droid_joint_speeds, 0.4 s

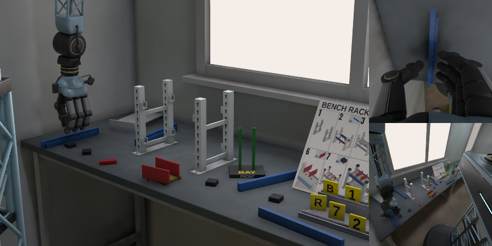R joints 11 76 6 102 22 -1 93, 623 -34 64, 6 8 -99, -57 -81 -10, 32, tips 0 -29 176, 30 26 178, 0 26 178, -30 26 178. Torso joints 783. Camera -1200 -755 604, 95 17 -27, 17 -99 -1

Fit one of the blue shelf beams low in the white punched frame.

[-0.33, 0.03, -0.26, -0.10, 0.14, 0.17, 0.13, 0.81, 0.000, 0.004, -0.001, 0.000, -0.003, 0.000, 0.000, -0.003, 0.000, 0.000, -0.003, 0.000, 0.000]
